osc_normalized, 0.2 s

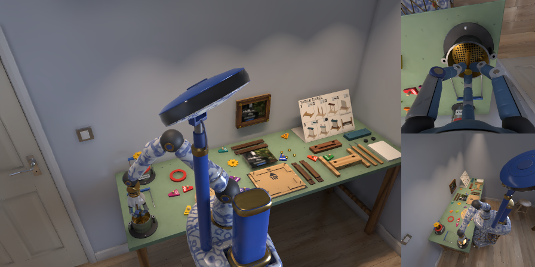R 295 385 104, 2 -2 -100, 60 80 0, 9, tips 0 -12 146, 10 6 146, -12 7 146. Base. Camera -850 399 1337, 78 -25 -57, -34 -94 -5

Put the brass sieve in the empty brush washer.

[0.000, 0.003, -0.044, 0.000, 0.000, 0.000, 1.00, 0.000, -0.030, 0.021, 0.037, 0.021, 0.037, -0.037, 0.022, 0.037, 0.000, 0.000, 0.000]
